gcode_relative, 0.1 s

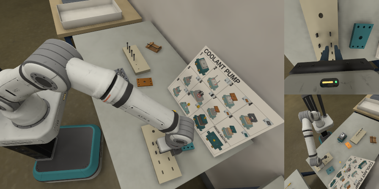R 681 -214 52, 1 0 -100, 98 22 1, 18. Base. Camera 526 -362 693, 9 56 -83, 100 -8 5

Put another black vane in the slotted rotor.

G91 G1 X-0.4 Y0.0 Z-4.1
